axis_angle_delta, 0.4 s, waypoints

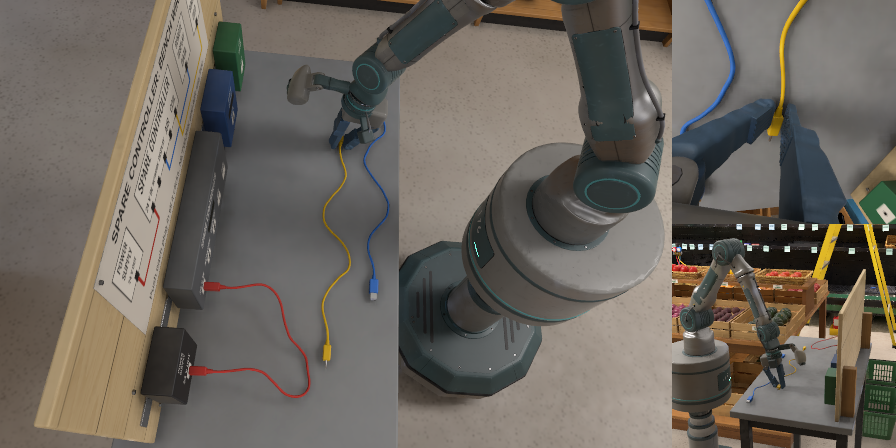R 504 -153 862, 22 0 -98, 98 1 22, 13. Base. Camera 548 491 1801, -5 -43 -90, -99 -6 8

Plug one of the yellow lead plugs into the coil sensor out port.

position: 0.8 -1.3 4.4; rotation: -0.03 0.07 1.00 6.9; gripper: 0.0
base: 0.0 0.0 0.0
